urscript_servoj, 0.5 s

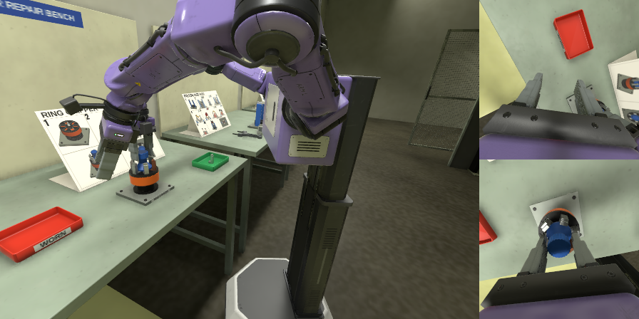R joints 116 -4 48 65 113 80 58, 558 24 146, 0 0 -100, -52 -85 0, 47. L joints 140 49 38 111 77 65 66, 556 255 206, 41 1 -91, 47 -86 21, 60. Torso joints 737. Base. Camera 266 741 432, -5 -93 -38, -100 3 6
servoj([2.0326, -0.0685, 0.8375, 1.1426, 1.9749, 1.3930, 1.0170]) # right
rq_move(128) # right
servoj([2.4390, 0.8619, 0.6643, 1.9439, 1.3491, 1.1277, 1.1594]) # left
rq_move(92) # left
set_torso([0.737])
set_base([0.000, 0.000, 0.0000])

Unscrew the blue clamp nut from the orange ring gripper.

servoj([2.0880, -0.1246, 0.7352, 1.1404, 2.1283, 1.3415, 2.1711]) # right
servoj([2.4406, 0.8630, 0.6641, 1.9443, 1.3495, 1.1286, 1.1582]) # left
set_base([0.000, 0.000, -0.0001])
